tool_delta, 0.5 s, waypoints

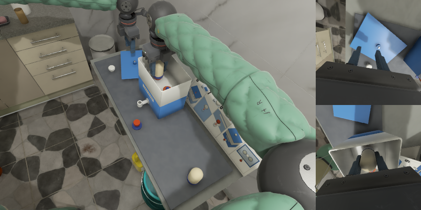R 29 520 519, 0 100 0, 85 0 53, 38. L -95 577 715, 0 100 0, 48 0 -88, 42. Camera 664, 4 82 57, 100 -5 0

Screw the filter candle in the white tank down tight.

R500500500500499629463 L500500500500500500500
